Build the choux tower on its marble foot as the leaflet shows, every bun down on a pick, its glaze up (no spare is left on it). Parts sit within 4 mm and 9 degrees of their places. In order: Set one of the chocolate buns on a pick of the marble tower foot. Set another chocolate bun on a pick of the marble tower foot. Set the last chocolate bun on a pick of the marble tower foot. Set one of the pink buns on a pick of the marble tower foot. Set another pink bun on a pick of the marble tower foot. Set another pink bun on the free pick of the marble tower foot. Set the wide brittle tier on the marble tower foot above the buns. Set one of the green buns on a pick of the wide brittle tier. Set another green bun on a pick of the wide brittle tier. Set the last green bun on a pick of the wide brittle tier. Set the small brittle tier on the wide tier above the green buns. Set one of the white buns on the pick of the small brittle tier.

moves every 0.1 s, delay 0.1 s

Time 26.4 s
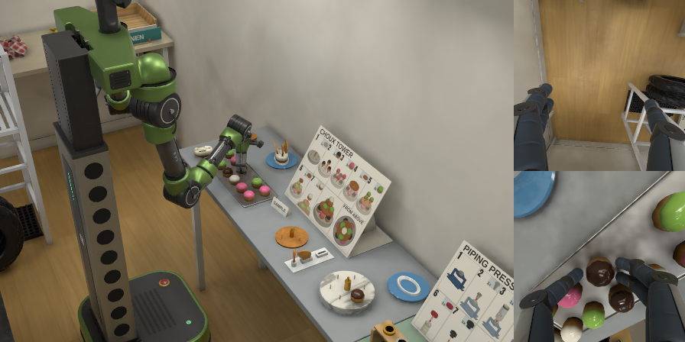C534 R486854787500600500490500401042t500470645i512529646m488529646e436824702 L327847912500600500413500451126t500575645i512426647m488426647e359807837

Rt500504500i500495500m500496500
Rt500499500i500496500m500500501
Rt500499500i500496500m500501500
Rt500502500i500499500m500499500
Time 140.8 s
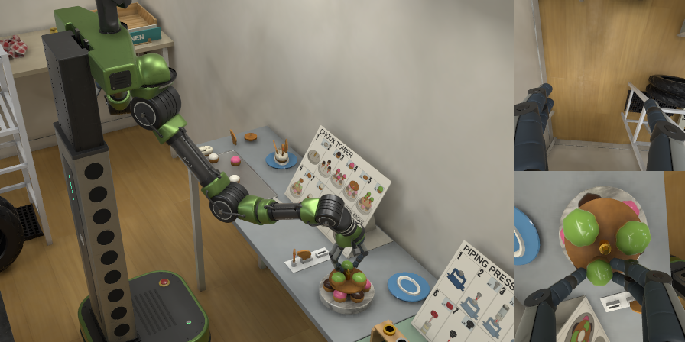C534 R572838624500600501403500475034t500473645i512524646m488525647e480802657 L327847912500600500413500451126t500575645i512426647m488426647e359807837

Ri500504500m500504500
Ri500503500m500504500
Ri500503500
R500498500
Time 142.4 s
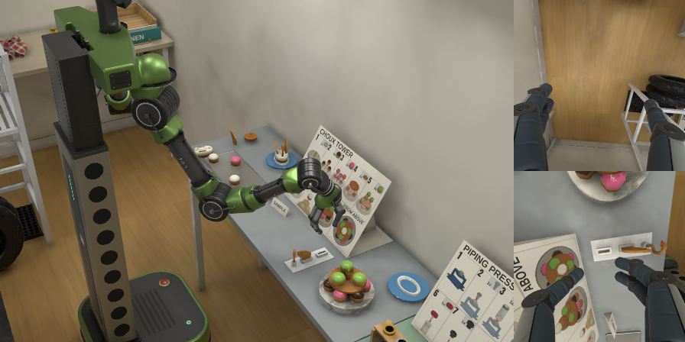C534 R556829667500600500411500454044t500469646i512530647m488530647e467815676 L327847912500600500413500451126t500575645i512426647m488426647e359807837

R477497563500491500500
R477497562500490500500
R477497562501490500500
R477496562501490501500
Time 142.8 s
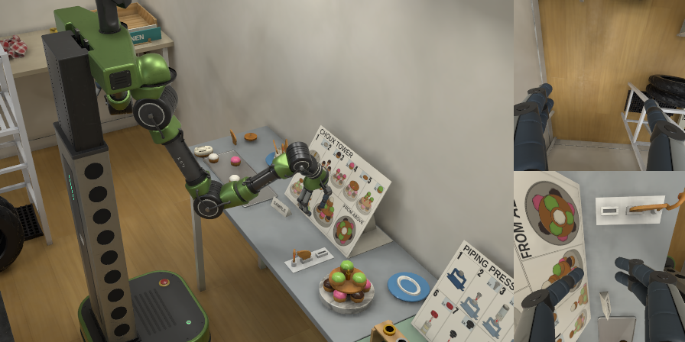C534 R548827690500600499417500444044t500469646i512530647m488530647e461819684 L327847912500600500413500451126t500575645i512426647m488426647e359807837

R477496562501491501500
R477497562501491500500
R477497562501490500500
R478497562501490500500
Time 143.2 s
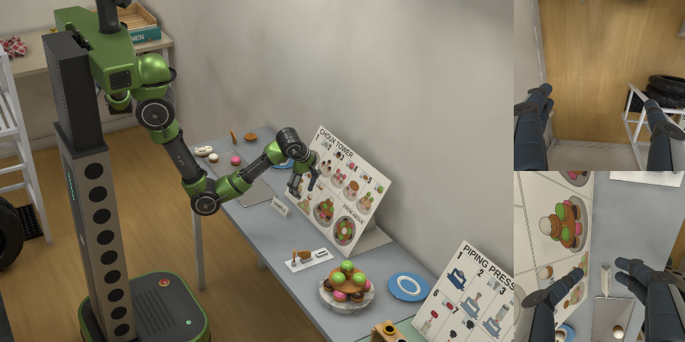C534 R540826713500600500424500435044t500469646i512530647m488530647e456820691 L327847912500600500413500451126t500575645i512426647m488426647e359807837

R477497562501490500500
R477497562501491500500
R477497562501491500500
R477496562501491500500
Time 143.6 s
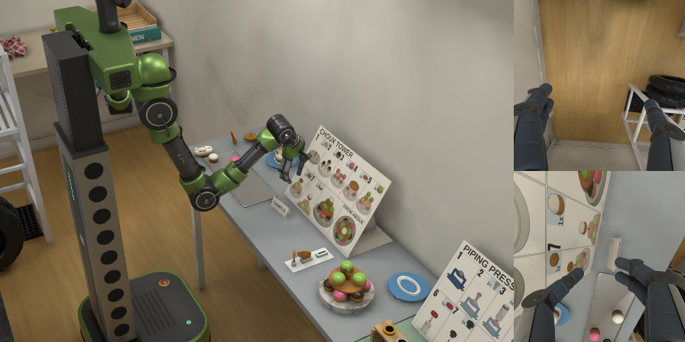C534 R531825736500600500433500426044t500469646i512530647m488530647e454820697 L327847912500600500413500451126t500575645i512426647m488426647e359807837

R477497562500490500500
R477497562500490501500
R477497562501490501500
R477497562501491500500
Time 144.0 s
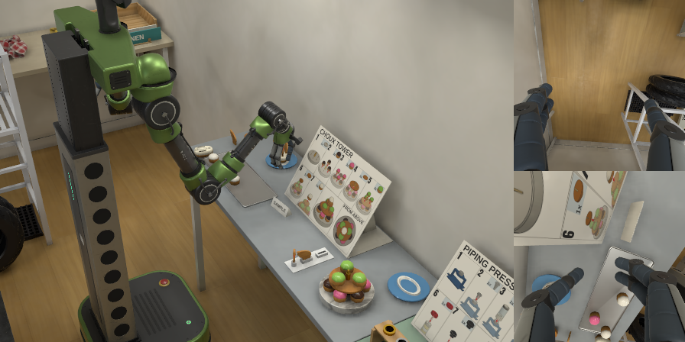C534 R523824759500600499442499418044t500469646i512530647m488530647e454819706 L327847912500600500413500451126t500575645i512426647m488426647e359807837

R477498562501491500500
R477498562501491500500
R477498562501490500500
R477499562501490500500
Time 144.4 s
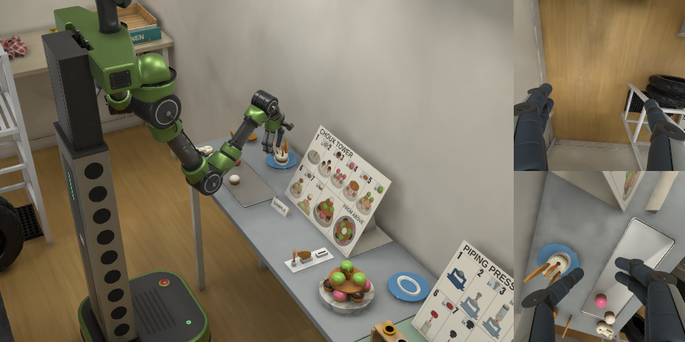C534 R515824781500600499452499412044t500469646i512530647m488530647e455816715 L327847912500600500413500451126t500575645i512426647m488426647e359807837

R477500562501491500500
R477502561501491500500
R478505561501491500500
R479509562501491500500
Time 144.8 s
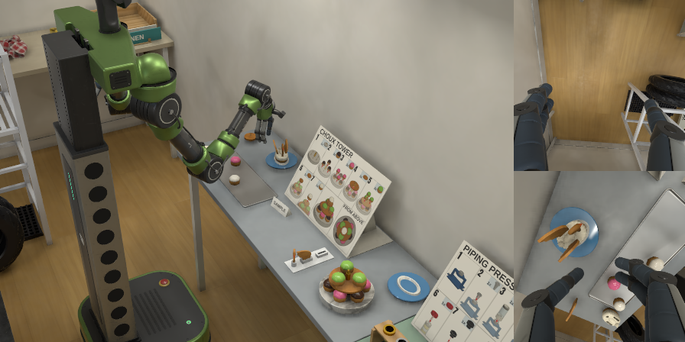C534 R506825804500600500462499407044t500469646i512530647m488530647e455811727 L327847912500600500413500451126t500575645i512426647m488426647e359807837

R480514561501492500500
R481518560501492500500
R482522559501493500500
R484524559501493500500
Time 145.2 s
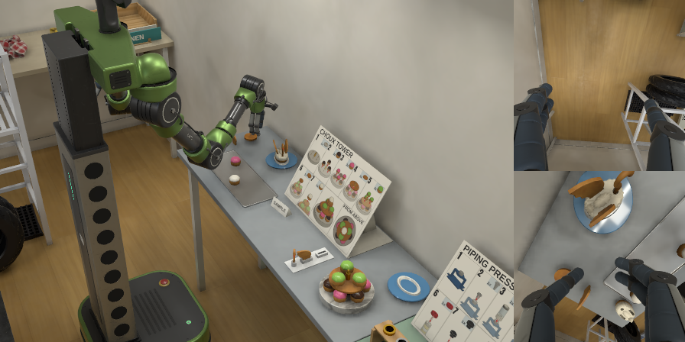C534 R499831826499600499472499404044t500469646i512530647m488530647e454804738 L327847912500600500413500451126t500575645i512426647m488426647e359807837

R485527558501492499500
R485527556501492499500
R487524546501494500500
R491519535502495500500
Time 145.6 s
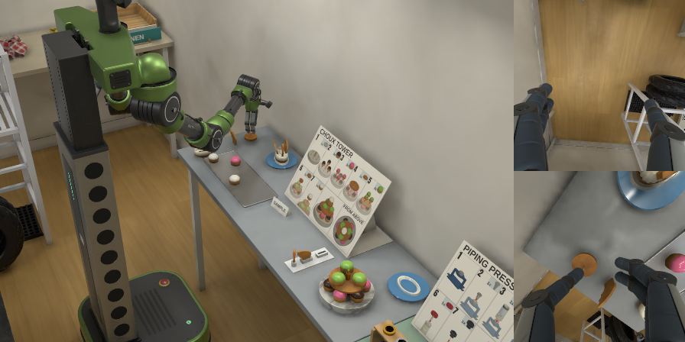C534 R494841846500600499481499402044t500469646i512530647m488530647e454793751 L327847912500600500413500451126t500575645i512426647m488426647e359807837

R495511519
R499505507
hold
hold
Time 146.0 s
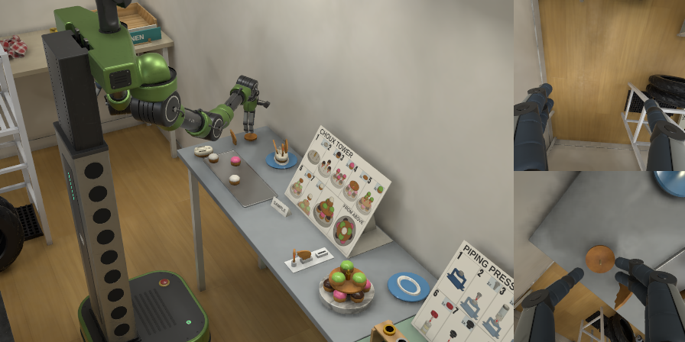C534 R492844852500600500483500401044t500469646i512530647m488530647e455788755 L327847912500600500413500451126t500575645i512426647m488426647e359807837

hold
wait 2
R499498498
R499498497
hold
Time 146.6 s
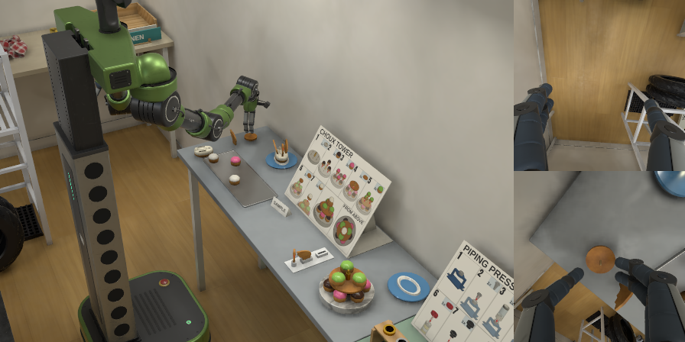C534 R493844852500600500483500401044t500469646i512530647m488530647e455789754 L327847912500600500413500451126t500575645i512426647m488426647e359807837

hold
R500499498
hold
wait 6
R499510499t500493500i500507500m500507500
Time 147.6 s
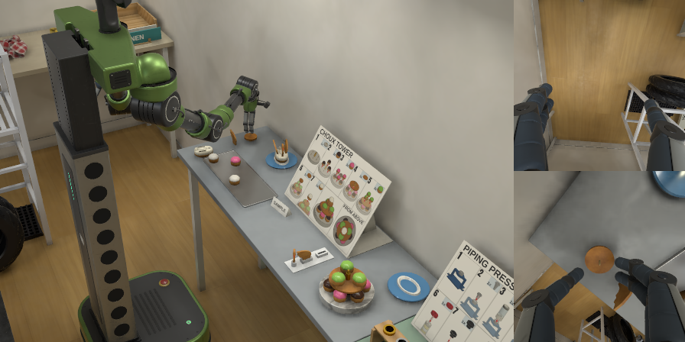C534 R493844851500600500483500401044t500469646i512530647m488530647e455789754 L327847912500600500413500451126t500575645i512426647m488426647e359807837

R499520499t500490500i500510500m500510500
R499525499
R500521499
R500517499
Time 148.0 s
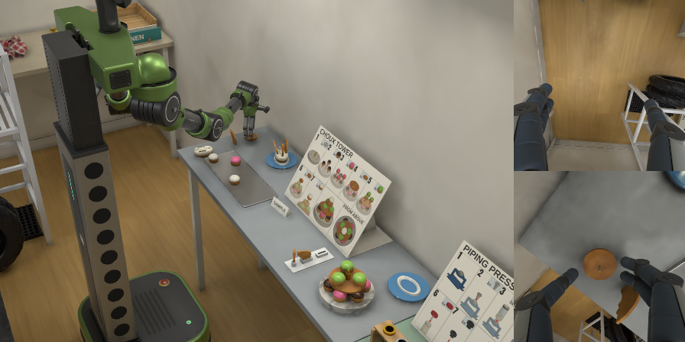C534 R492852852500600500483500401063t500460646i512539647m488539647e455788755 L327847912500600500413500451126t500575645i512426647m488426647e359807837

R500513499
hold
R499502498
hold
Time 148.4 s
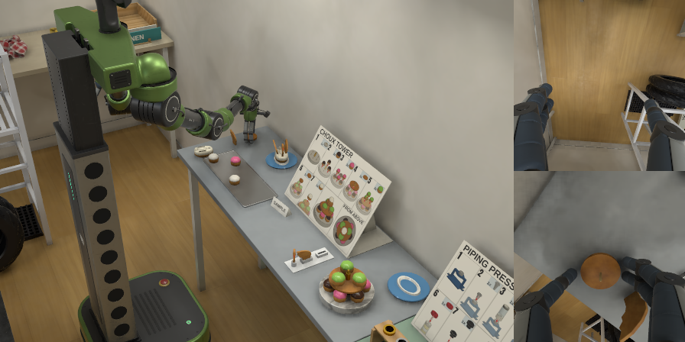C534 R493855852500600500483500401064t500459646i512540647m488539647e455788755 L327847912500600500413500451126t500575645i512426647m488426647e359807837

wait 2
Rt500504500i500496500m500496500
Rt500505500i500495500m500495500
Rm500495500
Rt500505500i500495500m500495500
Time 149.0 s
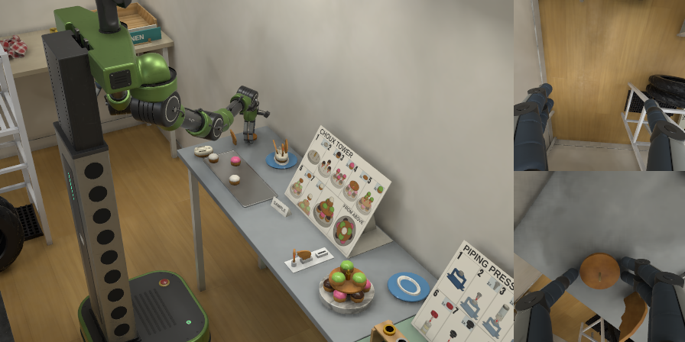C534 R492855851500600500483500401057t500462646i512537647m488536647e455788755 L327847912500600500413500451126t500575645i512426647m488426647e359807837

Rt500506500i500495500m500495500
Ri500495500m500495500
Rt500500499i500499500m500499500
Rt500504499i500497499m500497499
R500498499t500507498i500496499m500495499
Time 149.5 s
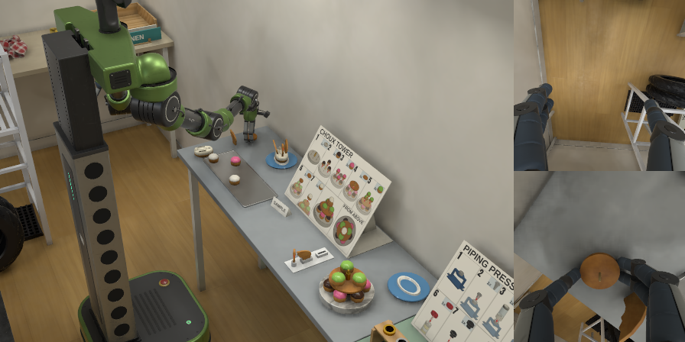C534 R492855851500600500483500401051t500465646i512533647m488533647e455788755 L327847912500600500413500451126t500575645i512426647m488426647e359807837

R500495499
R500490497
R503484484500501500500i500496499
R505478468500502500500
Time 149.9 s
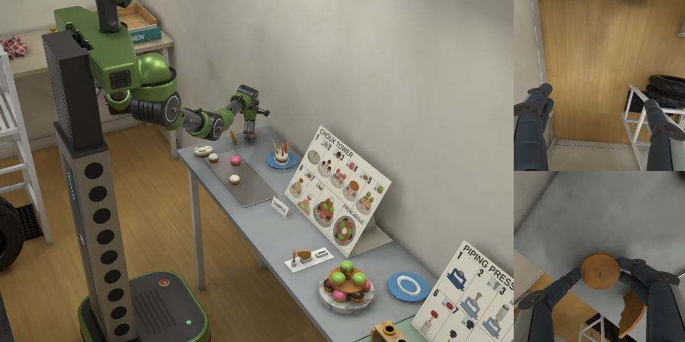C534 R493852851500600501483500401049t500467645i512533647m488533647e455790753 L327847912500600500413500451126t500575645i512426647m488426647e359807837

R506473452500503500500
R505470443500504500500
R502470439499504500500
R500472437499504500500
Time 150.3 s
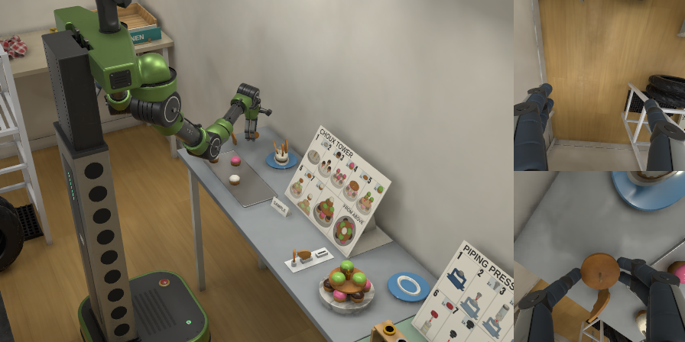C534 R495843832500600501479501402049t500467645i512533646m488533647e452804739 L327847912500600500413500451126t500575645i512426647m488426647e359807837

R499474437499504500500
R499476435499504501500
R501477435499504501500
R503479434499504501500
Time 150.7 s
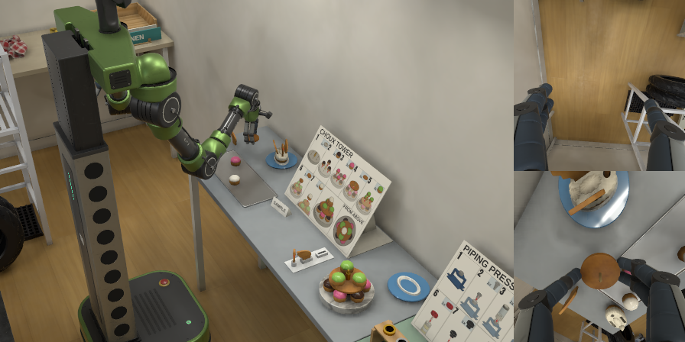C534 R495834810500600501474501403049t500467645i512533646m488533647e449814725 L327847912500600500413500451126t500575645i512426647m488426647e359807837

R508482434499504500500
R513485434499504500500
R518487435499505500500
R521489436499505500500
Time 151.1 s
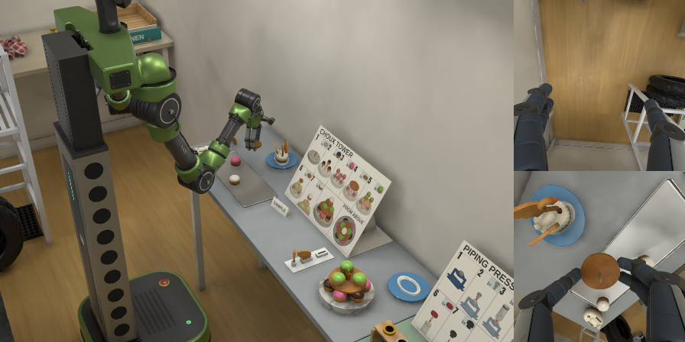C534 R499828787500600501469501405049t500467645i512533646m488533647e447819713 L327847912500600500413500451126t500575645i512426647m488426647e359807837

R523491436499505500500
R523492436499505501500
R523493436499505501500
R523493436500506500500
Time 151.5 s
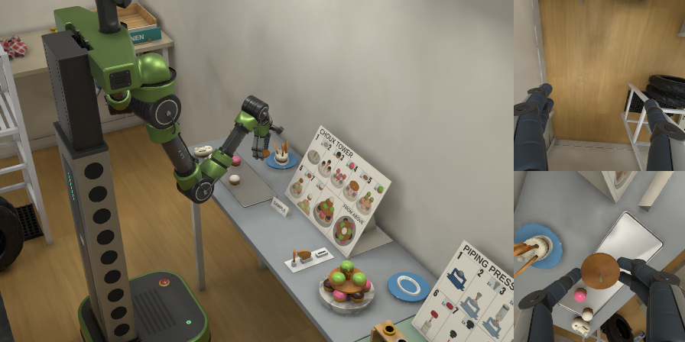C534 R508825764500600500463500407049t500467645i512533646m488533647e448821704 L327847912500600500413500451126t500575645i512426647m488426647e359807837

R522494436500506500500
R522494435499506500500
R523494435499505500500
R523495436499506500500
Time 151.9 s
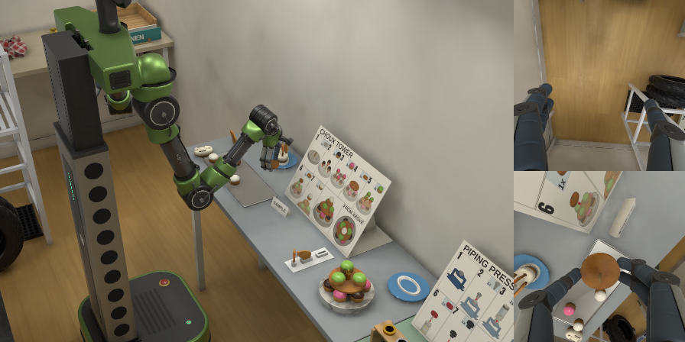C534 R516823742500600501456500410049t500467645i512533646m488533647e449822697 L327847912500600500413500451126t500575645i512426647m488426647e359807837

R523496436500506500500
R523496436499506500500
R523496436499506500500
R524496436499506500500
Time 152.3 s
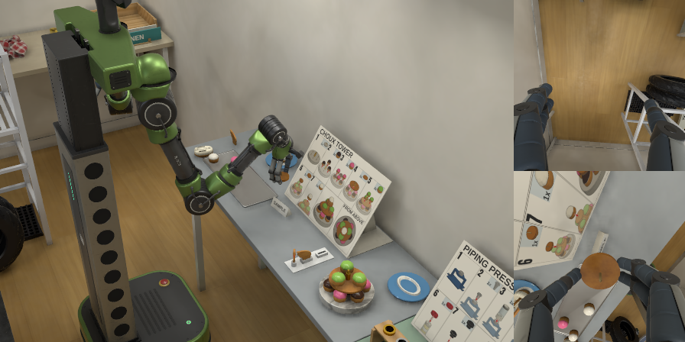C534 R525822719500600500450500414049t500467645i512533646m488533647e452822691 L327847912500600500413500451126t500575645i512426647m488426647e359807837

R524497436500506500500
R524497436500506499500
R524498436499506499500
R525497436499506500500
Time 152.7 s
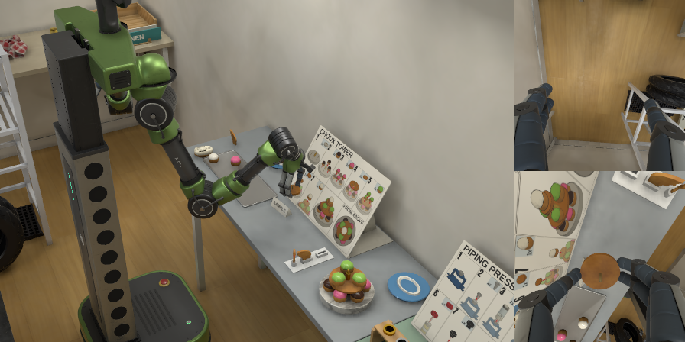C534 R534821697500600501443501418049t500467645i512533646m488533647e458820684 L327847912500600500413500451126t500575645i512426647m488426647e359807838

R526498437499506500500
R526498437500506500500
R526499437500506500500
R526499437500506500500
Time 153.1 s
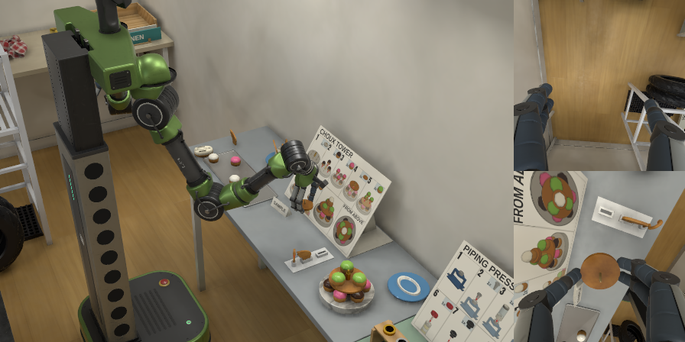C534 R544820675499600501437500422049t500467645i512533646m488533647e466816676 L327847912500600500413500451126t500575645i512426647m488426647e359807838

R526499437499506499500
R527499437499506499500
R527499438499506499500
R527499438500506500500
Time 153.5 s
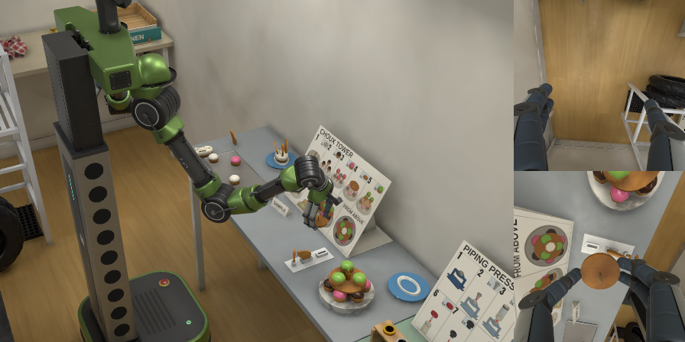C534 R554820652500600501432500427049t500467645i512533646m488533647e474810666 L327847912500600500413500451126t500575645i512426647m488426647e359807838

R527499438500506500500
R528499438499505499500
R528500439499505499500
R527501441499505499500
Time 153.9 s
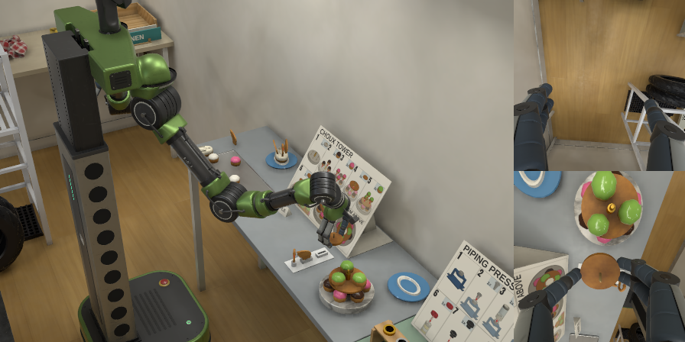C534 R564820630499600501427500432049t500467645i512533646m488533647e482800655 L327847912500600500413500451126t500575645i512426647m488426647e359807838

R523501449499505499500
R517501461
R510501478499502499500
hold
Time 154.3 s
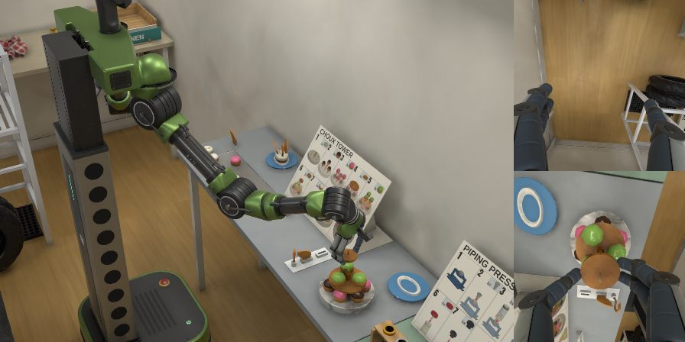C534 R571821615500600500424500435049t500467645i512533646m488533647e488790647 L327847912500600500413500451126t500575645i512426647m488426647e359807838

hold
R499499500
hold
hold
hold
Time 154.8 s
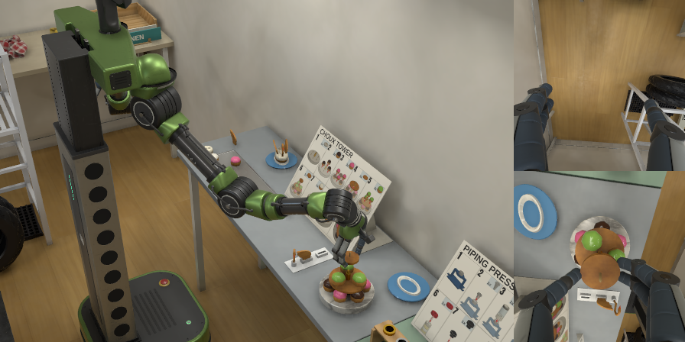C534 R572821615500600500424500435049t500467645i512533646m488533647e488790647 L327847912500600500413500451126t500575645i512426647m488426647e359807838

R499499501
hold
hold
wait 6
R499509500
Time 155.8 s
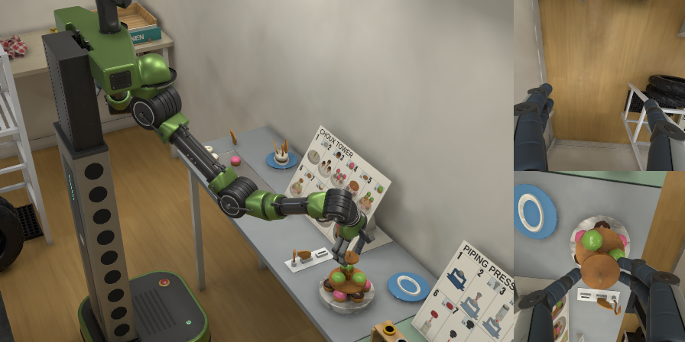C534 R572821615500600500424500435049t500467645i512533646m488533647e488790647 L327847912500600500413500451126t500575645i512426647m488426647e359807837

R500518499
R499523499
R500519499
R499515500
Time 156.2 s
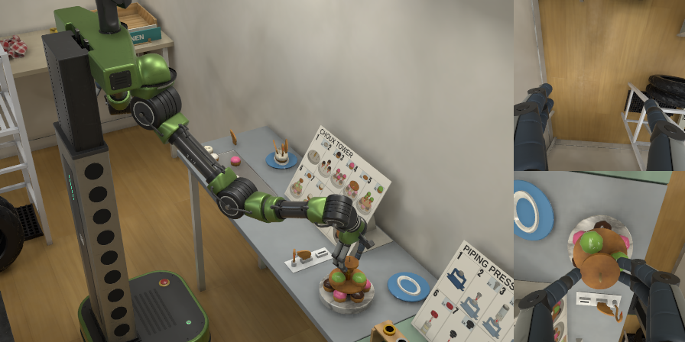C534 R572828615500600500424500435049t500467645i512533646m488533647e487791647 L327847912500600500413500451126t500575645i512426647m488426647e359807838

R499512500
R499510500
R499507500
hold
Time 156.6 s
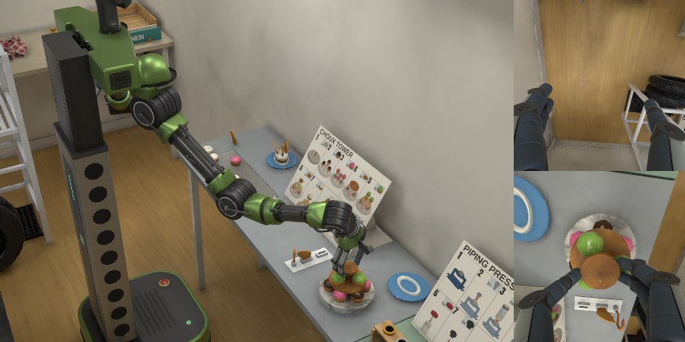C534 R572832615500600500424500435049t500467645i512533646m488533647e486792648 L327847912500600500413500451126t500575645i512426647m488426647e359807838

hold
hold
Rt500503500i500496500
Rt500501500i500499500m500499500
Rt500499500i500501500m500501500
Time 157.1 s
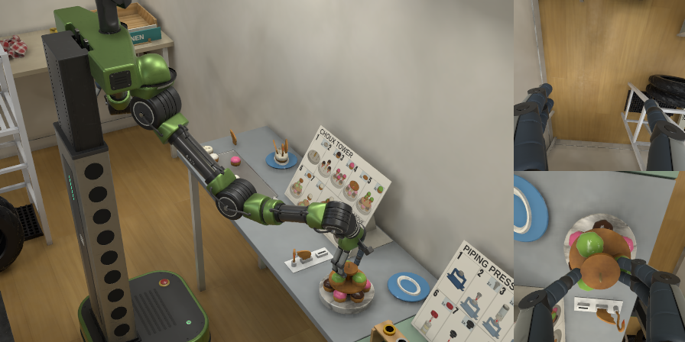C534 R572832615500600500424500435049t500467645i512533647m488533647e486792648 L327847912500600500413500451126t500575645i512426647m488426647e359807838

Rt500498500i500502500m500502500
R499500499t500497500i500504500m500504500
Rt500496500i500504500m500505500
R499500499t500495500i500504500m500505500
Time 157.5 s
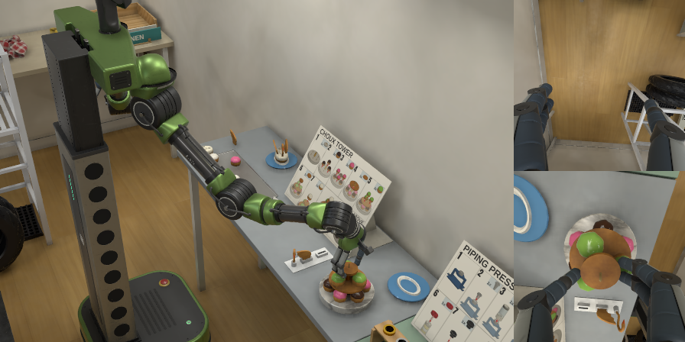C534 R572832615500600500424500435054t500464645i512536647m488535647e486792648 L327847912500600500413500451126t500575645i512426647m488426647e359807838

Rm500505500
hold
Rm500503500
R499498500
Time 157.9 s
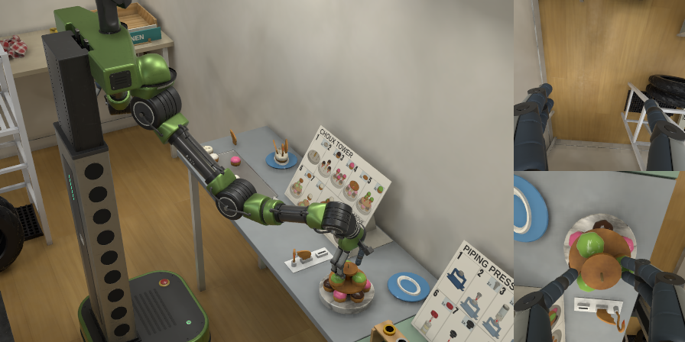C534 R572832615500600500424500435062t500460645i512539647m488540646e486792648 L327847912500600500413500451126t500575645i512426647m488426647e359807838

R499490500
R498482502
R491482514500498500500m500499500
R481489529501496500500
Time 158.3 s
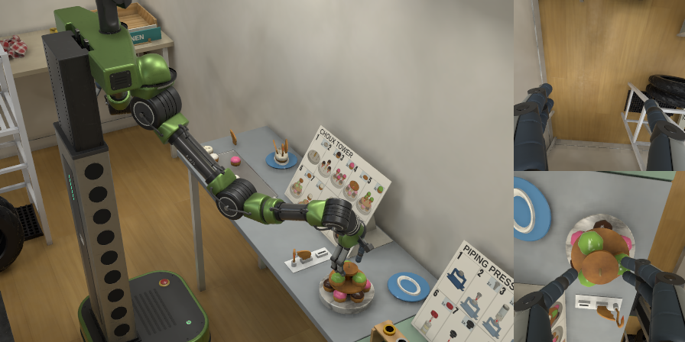C534 R571828616500600500424500435063t500460645i512539647m488541646e486793648 L327847912500600500413500451126t500575645i512426647m488426647e359807837

R473498544501494500500m500498500
R468502552500493500500
R466504555500492501500
R465505556500492501500
